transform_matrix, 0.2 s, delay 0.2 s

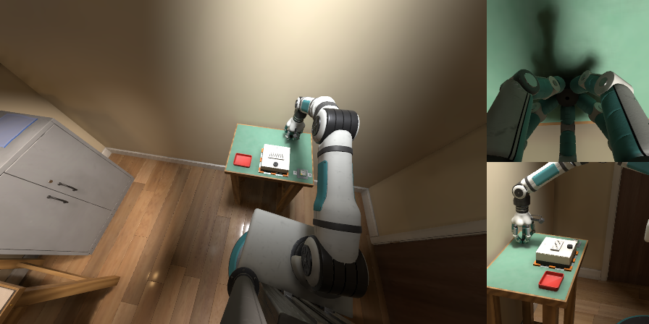R 738 126 26, 1 0 -100, 76 65 0, 20, tips 0 -19 146, 17 -6 146, 10 14 146, -10 14 146, -17 -6 146. Camera 8 209 834, 48 16 -86, 31 -95 0
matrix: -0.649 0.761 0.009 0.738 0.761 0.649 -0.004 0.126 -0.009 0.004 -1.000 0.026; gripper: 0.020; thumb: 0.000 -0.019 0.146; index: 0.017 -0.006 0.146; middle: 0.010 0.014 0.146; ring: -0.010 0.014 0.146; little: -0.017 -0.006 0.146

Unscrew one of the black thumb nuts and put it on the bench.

matrix: -0.649 0.761 -0.003 0.738 0.761 0.649 0.001 0.126 0.003 -0.002 -1.000 0.017; gripper: 0.005; thumb: 0.000 -0.013 0.143; index: 0.008 -0.005 0.142; middle: 0.006 0.008 0.142; ring: -0.006 0.008 0.142; little: -0.011 -0.004 0.143
